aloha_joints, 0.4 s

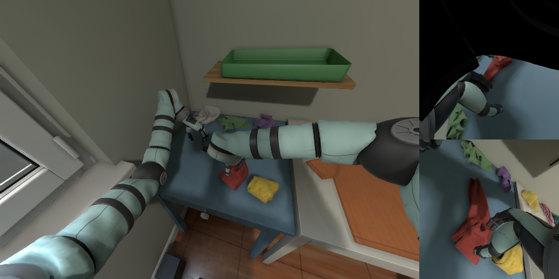R joints 114 19 -98 83 -132 94 -89, 535 65 803, -14 7 -99, 88 -45 -16, 50, tips 13 8 105, 18 70 105, 3 71 105. L joints 69 20 22 61 150 163 27, 625 238 842, 0 0 -100, 0 100 0, 40, tips 13 -13 104, 18 -65 105, 4 -66 105. Torso joints 146. Base. Head 17 29. Camera 218 28 1259, 68 26 -68, 29 -96 -8
[1.211, 0.356, 0.379, 1.069, 2.611, 2.840, 0.469, 0.49, 0.013, -0.013, 0.104, 0.018, -0.065, 0.105, 0.004, -0.066, 0.105, 1.990, 0.326, -1.715, 1.440, -2.310, 1.646, -1.558, 0.62, 0.013, 0.008, 0.105, 0.018, 0.070, 0.105, 0.003, 0.071, 0.105, 0.146, 0.000, 0.000, 0.000, 0.300, 0.500]

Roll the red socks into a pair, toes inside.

[1.212, 0.355, 0.380, 1.068, 2.610, 2.838, 0.470, 0.49, 0.013, -0.013, 0.104, 0.018, -0.064, 0.105, 0.004, -0.066, 0.105, 2.053, 0.189, -1.849, 1.499, -2.474, 1.738, -1.360, 0.63, 0.013, 0.007, 0.105, 0.018, 0.070, 0.105, 0.003, 0.071, 0.105, 0.146, 0.000, 0.000, 0.000, 0.299, 0.500]
